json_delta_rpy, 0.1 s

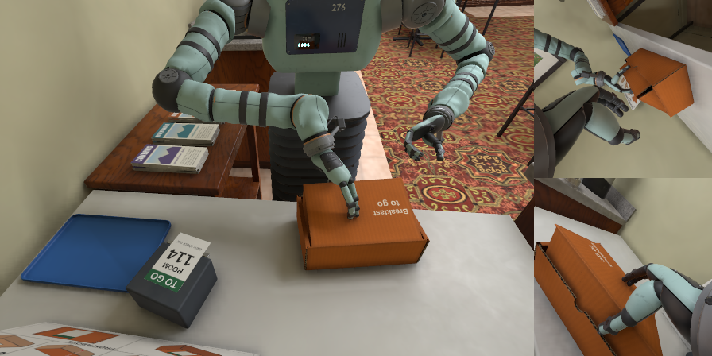R 461 32 882, 10 17 -98, 91 39 15, 80, tips 13 -6 104, 18 85 105, 3 86 104. L 368 226 932, 99 1 -17, -3 99 -10, 35, tips 13 -15 105, 18 -63 106, 4 -63 105. Base. Camera 894 -72 1324, -75 -9 -66, -7 100 -6

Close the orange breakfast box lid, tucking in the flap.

{"right": {"position": {"x": -1.8, "y": 0.7, "z": -2.4}, "rotation": {"roll": -1.7, "pitch": 3.2, "yaw": 0.1}, "grip": 0.79}}
